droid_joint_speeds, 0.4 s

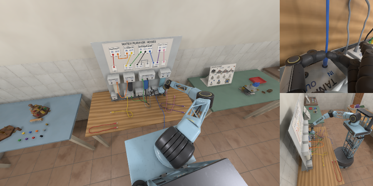R joints 66 99 66 73 -54 55 -97, 747 -255 853, 15 55 -82, 2 83 56, 0, tips 0 -13 158, 30 103 172, 0 8 160, -30 104 172. Torso joints 740. Base. Head -16 50. Camera 12 182 1887, 62 -18 -77, -28 -96 0

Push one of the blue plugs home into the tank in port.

[-0.05, 0.01, 0.01, -0.09, 0.02, 0.03, -0.03, 1.00, 0.000, 0.017, -0.012, 0.000, -0.005, 0.003, 0.000, -0.023, -0.022, 0.000, -0.005, 0.003, 0.000, 0.000, 0.000, 0.000, 0.00, 0.00]
